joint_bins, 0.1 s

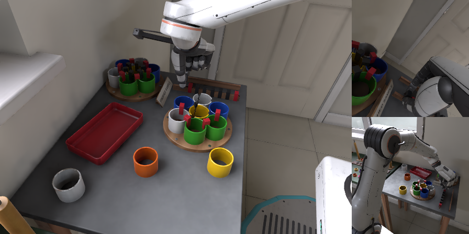R joints 2 22 97 -67 75 84, 639 -170 43, 0 -6 -100, 9 -99 6, 0, tips 22 51 176, 23 81 177, 10 64 89, -14 60 80, -31 59 72. Torso joints 309. Base. Camera 432 476 493, 25 -70 -67, -93 -37 5

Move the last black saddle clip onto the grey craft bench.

128 130 129 128 126 131 0 128 128 128 128 128 128 128 128 128 128 128 128 128 128 128 128 128 128 128
